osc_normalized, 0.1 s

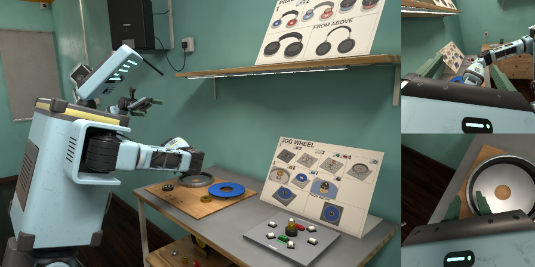R 551 129 59, 47 38 -80, 63 -77 1, 36. L 409 103 418, 19 -98 -7, -92 -15 -36, 110. Base. Camera -220 -1069 538, 60 78 -19, 78 -62 -5

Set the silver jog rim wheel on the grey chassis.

[0.000, 0.001, -0.014, 0.000, 0.000, 0.000, 0.35, 0.000, 0.000, 0.000, 0.000, 0.000, 0.000, -1.00, 0.000, 0.000, 0.000]
